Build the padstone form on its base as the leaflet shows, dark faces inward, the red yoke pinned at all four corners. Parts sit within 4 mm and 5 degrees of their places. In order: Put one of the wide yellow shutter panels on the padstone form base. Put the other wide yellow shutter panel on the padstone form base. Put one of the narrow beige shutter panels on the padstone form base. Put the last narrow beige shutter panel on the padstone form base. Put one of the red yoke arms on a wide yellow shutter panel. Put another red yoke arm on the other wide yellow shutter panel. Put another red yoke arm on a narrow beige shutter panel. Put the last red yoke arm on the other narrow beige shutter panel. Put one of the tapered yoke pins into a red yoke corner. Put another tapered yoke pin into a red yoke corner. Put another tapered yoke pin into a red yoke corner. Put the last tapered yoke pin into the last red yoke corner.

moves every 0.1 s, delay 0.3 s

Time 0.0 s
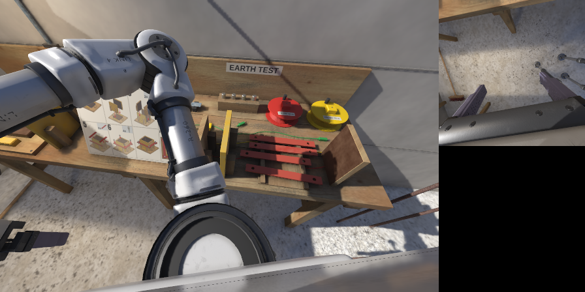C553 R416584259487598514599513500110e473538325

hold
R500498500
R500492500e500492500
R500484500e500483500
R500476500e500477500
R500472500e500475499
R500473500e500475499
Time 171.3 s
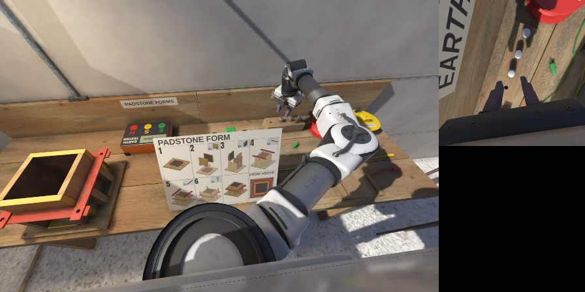C553 R579634399515598511565499424036e572572302

R501511501
R502518502
R503522503
R503524503
R502523503
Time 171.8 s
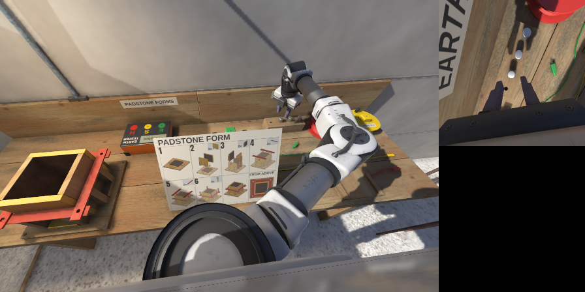C553 R580636399515598512565499424036e572573302

R502518502
R502512501
R501505501
hold
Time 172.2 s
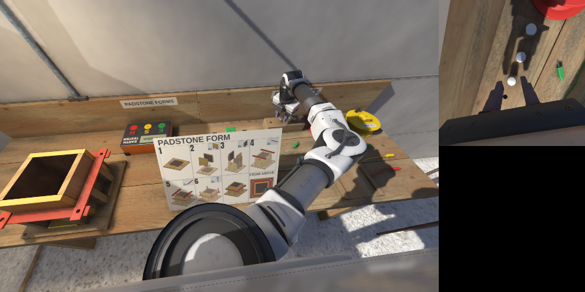C553 R581645400515598511565499424036e571578303

hold
R500500500
R500500500500500500464
hold
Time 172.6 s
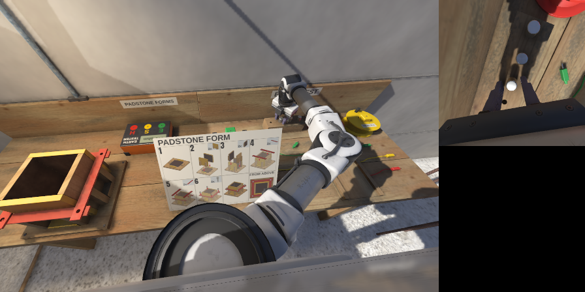C553 R581648401515598512565499424036e570580304

hold
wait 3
R500498500
R500490500
R500479500
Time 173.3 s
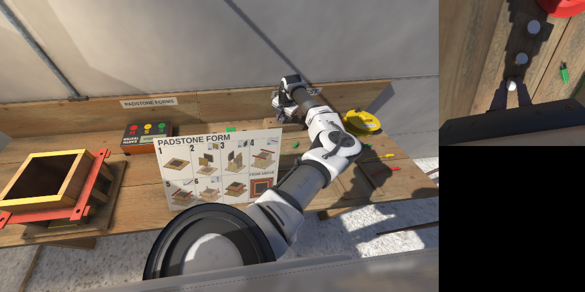C553 R581648401515598512565499424019e570580304

R500468500
R498460500500499500500
R489451496500497500500
R478445490500494500500e506474490
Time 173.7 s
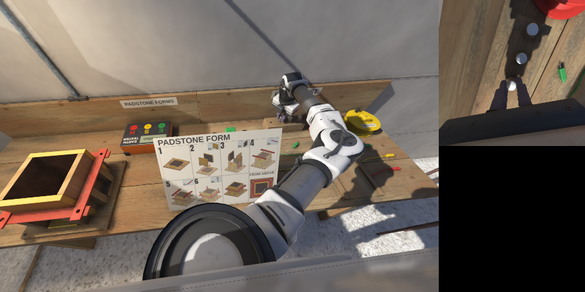C553 R581644401515598512565499424019e571578304

R462447482500486500500e511477480
R448454475500477501500e512478479
R438463470499473500500e511481478
R433472467499473500500e508485482
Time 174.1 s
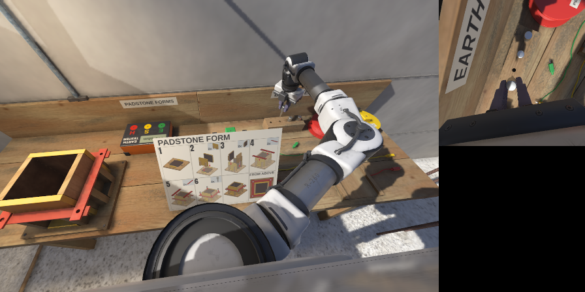C553 R577625399515598513568499426019e572568301

R431476467499473501500
R431477466499473501500
R430477466499473501500
R430477466500473501500
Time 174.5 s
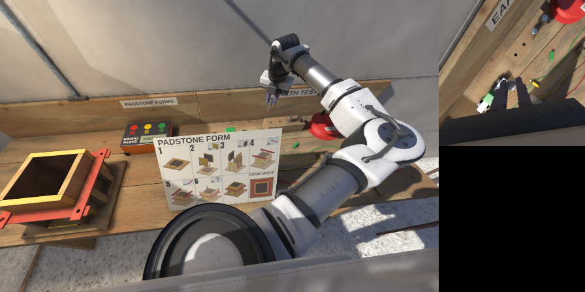C553 R553609388510598517589499454019e577560292

R430477466500472501500
R430477466499472500500
R430477466499472500500
R429477466499473501500
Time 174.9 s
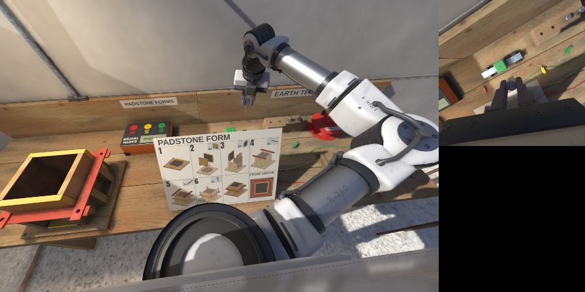C553 R525599374503598519599499490019e577555290

R430477465500473501500
R430478464500472501500e474491529
R429480464499472501500e468491533
R428482464499472501500e462490535
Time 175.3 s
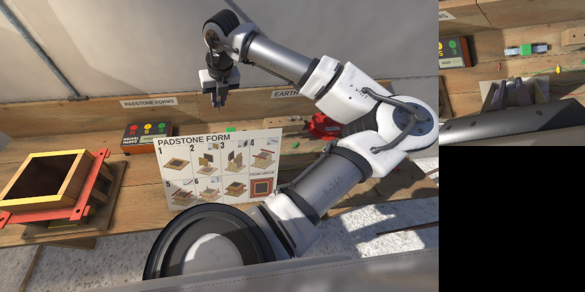C553 R497590359496598518596499528019e571550296

R428484464500472500500
R429486463500472501500
R429489463500472501500
R429492463499472501500
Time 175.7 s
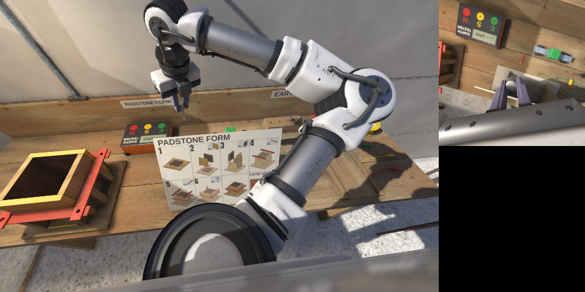C553 R469581345489598515578499563019e559545309

R429495464500472500500e435498529
R429497463500473501500e427512531
R429500463500473501500e425513525
R430502463499473501500e425506514
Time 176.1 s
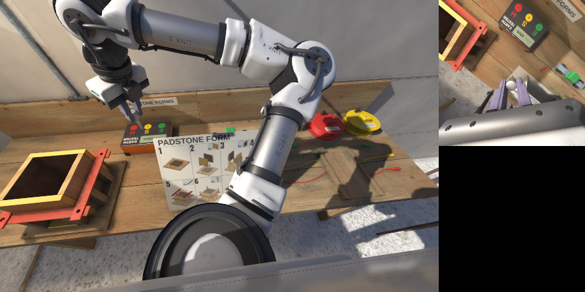C553 R440577330485598509547499588019e537540322

R430505463500473500500e426502505
R430507464500473501500
R430509464500473501500
R431511464500473501500
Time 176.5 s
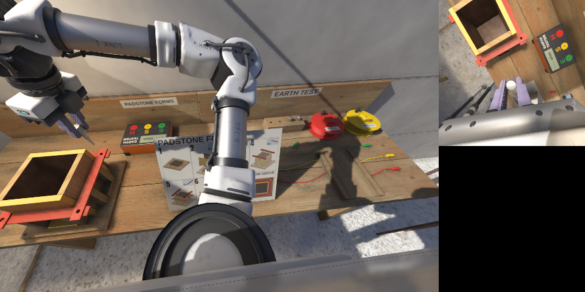C553 R410577314482598502510500600019e506543331

R431511464500473501500
R431511465500473501500
R432514466500473501500
R434520467500473501500
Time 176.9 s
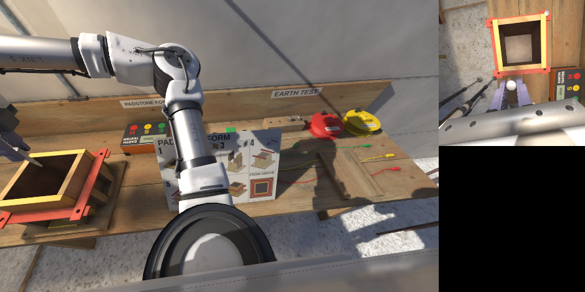C553 R382580299483598495471500596019e475545329

R440533470500474501500
R448545475501478501500
R464553485501487501500
R478552493
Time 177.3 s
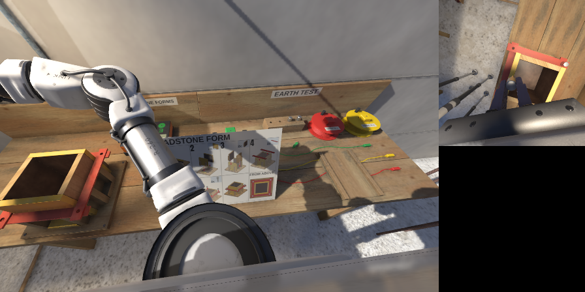C553 R351588282487598488433501574019e440553312

R490541500
R497527501500500501500
R500513502
hold
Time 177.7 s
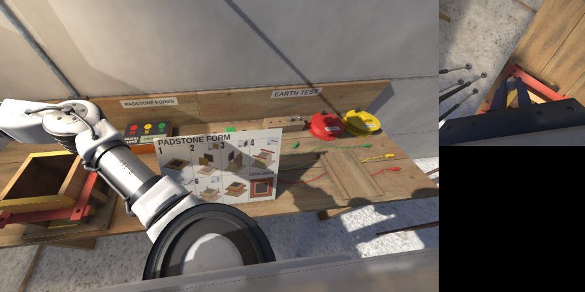C553 R338606276489599486421500562019e432561305

hold
R500500500
R500501500
R500508501
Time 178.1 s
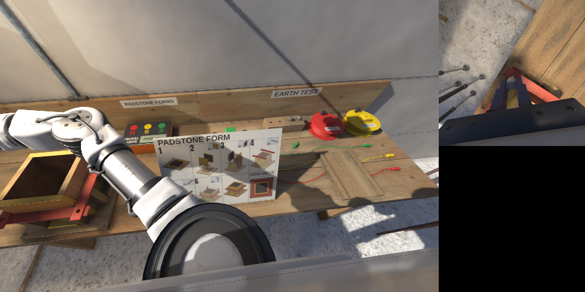C553 R337613276489598486421499562019e431565306

R501516501
R501524501
R501528501
R500526500
R500521500
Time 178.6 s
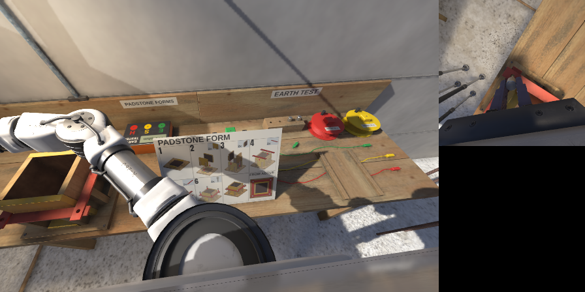C553 R337618276489598486421500562019e432566306

R500515500
R500512500
hold
hold
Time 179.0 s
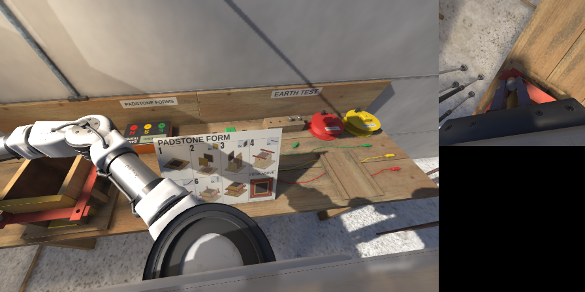C553 R338628276489598486421499562019e432571307

hold
R499501499500500500517
hold
hold
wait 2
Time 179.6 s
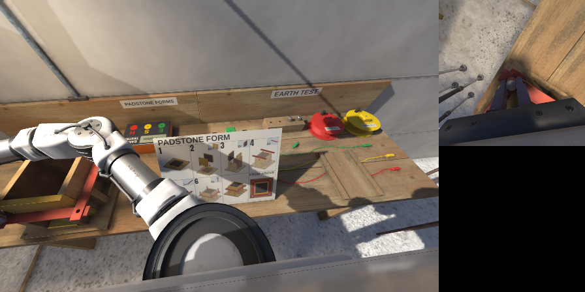C553 R338630276489598486421499562019e432573307

hold
R501494501
R501485500
R502470501
R506454502
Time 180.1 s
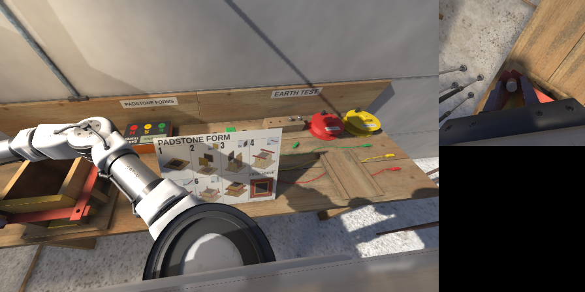C553 R337630276489598486421499562036e432573307

R517444507
R533441514501500499500
R548450523502499498500
R560464529503499497500e547482534
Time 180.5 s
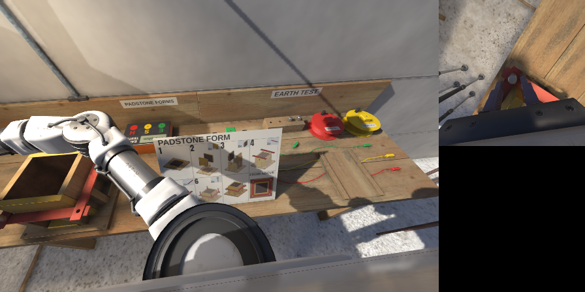C553 R339619276488598486421499562036e433567308

R568478533503499497500
R571486535503499497500
R572490535503499497500
R573491534503499497500
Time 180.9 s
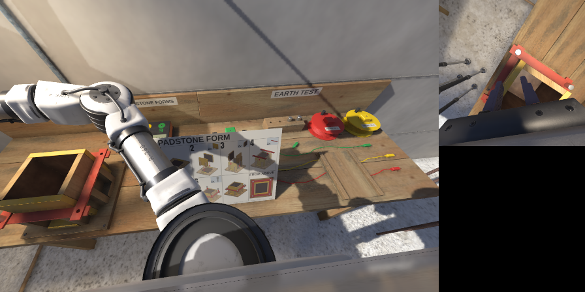C553 R356598285490599489421499561036e447556319

R573491535503499496500
R573491535503498496500
R572491535503499497500
R572491535504499497500e574488499
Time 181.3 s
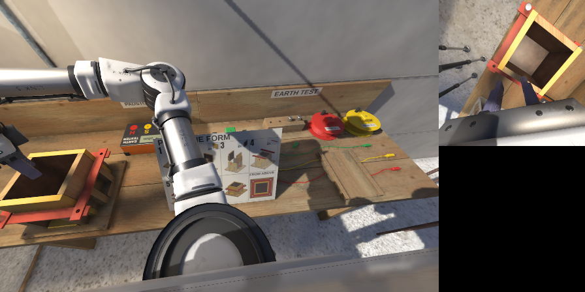C553 R385593299493600494420498560036e474553331

R572492535504499497500e575488493
R573494535503499497500e573495488
R573496536503499497500e573492480
R573499536503499497500e571494474
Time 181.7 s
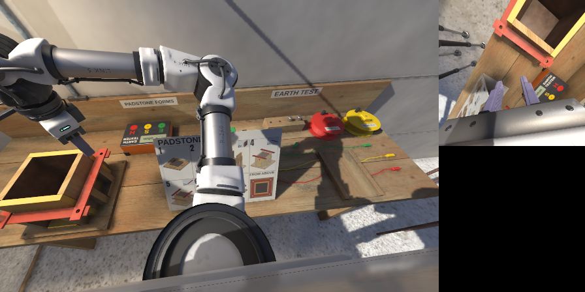C553 R415589313496600499419498559036e503551334

R573500535503499497500e567497470
R572504535503499497500e562498465
R572506536503499497500e557503464
R572508536504499497500e550500460
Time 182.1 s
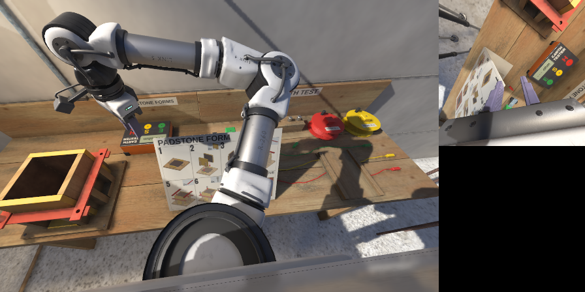C553 R445587328500600504418498558036e533548327

R572510535504499497500e545501459
R572513535504499497500e539508462
R571516535503499497500
R570519534503499497500
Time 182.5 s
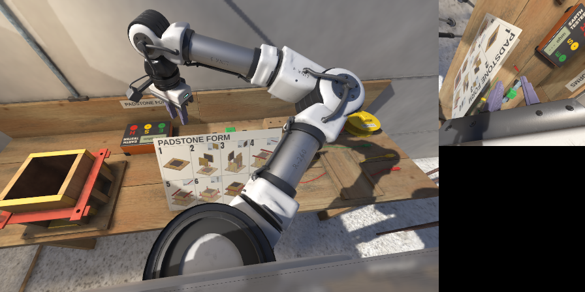C553 R474589342503600508417498556036e557549312

R570521534504499497500
R569522534504499497500
R569523534504500497500
R569523534504500497500
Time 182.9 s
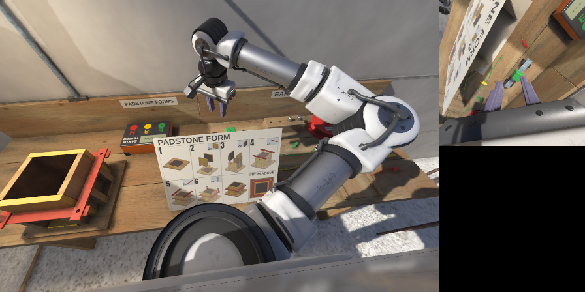C553 R504595356507599512416499555036e572554297

R569523534503499497500
R569523534503499497500
R569524534504499497500
R569524534504499497500
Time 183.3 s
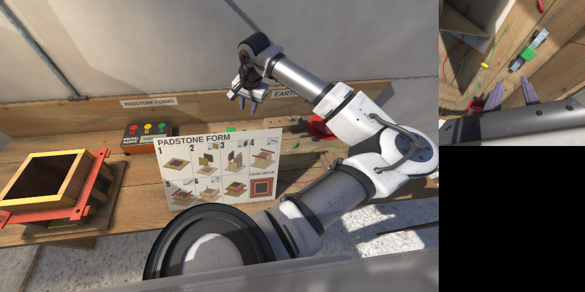C553 R532605370510598517416499554036e579562288

R568525534504499498500
R566526534504499498500
R561530531504500497500
R551533526504500497500
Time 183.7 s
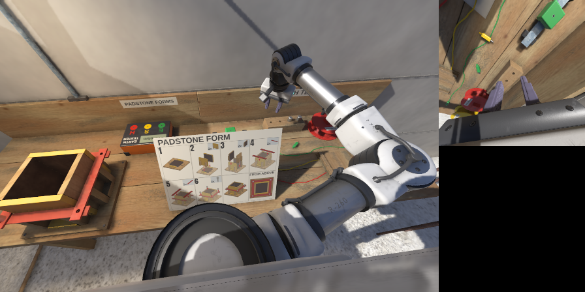C553 R561614384513597521415500552036e581568286

R535531519
R518526512
R506518506501500499500
hold
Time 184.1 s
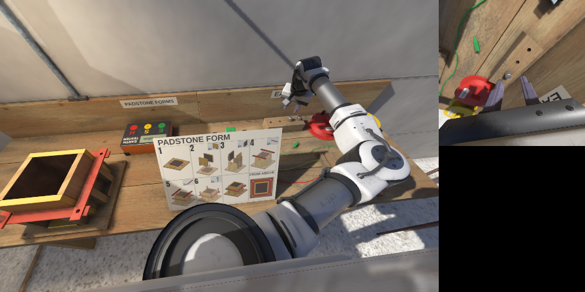C553 R586626396516595525414501552036e580574290

hold
hold
R499500501
R500503502
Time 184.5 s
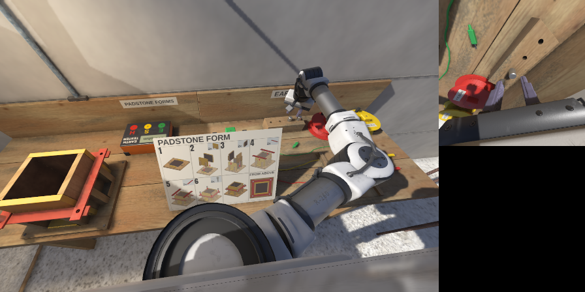C553 R592634399517595526414501551036e578578292

R501507503
R502514504
R503520505
R503524506
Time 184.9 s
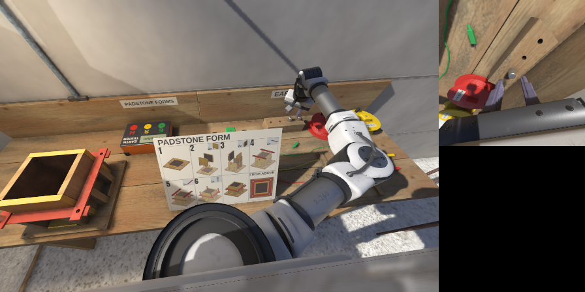C553 R591634399517595527414501551036e578578293

R504523507
R503519506
R502514505
R502508503
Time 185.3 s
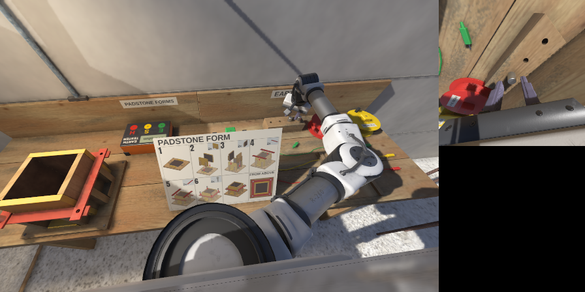C553 R592641401517595527414501551036e577582295

R501504501
hold
hold
hold
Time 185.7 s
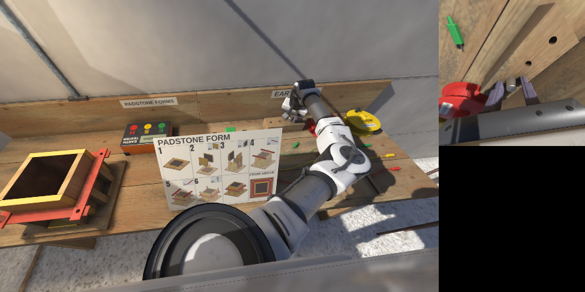C553 R593648403517595526414501551036e575585297

R500500500500500500464
hold
hold
hold
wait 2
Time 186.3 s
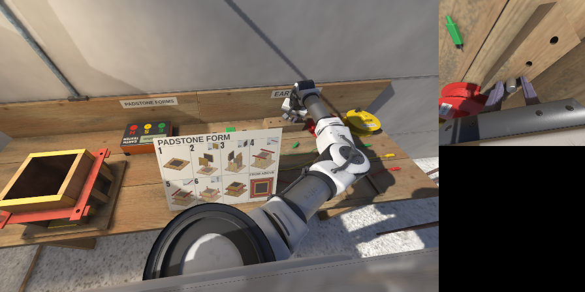C553 R593648403517595527414501551036e575585297

R499495500
R499488500e501497498
R499477500e501494500
R499468500e501488500
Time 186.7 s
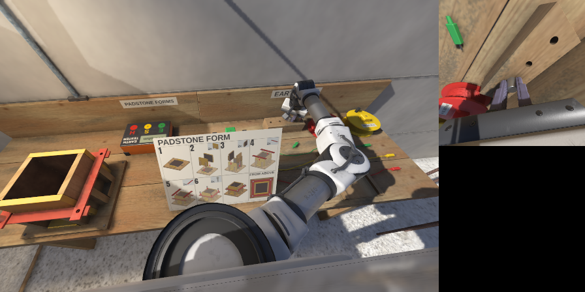C553 R593648403517595527414501551019e575585297

R494463499500502500500e502482499
R487464496500508500500e503479496
R473469491500516500500e503482497
R459476485500524500500e502483497
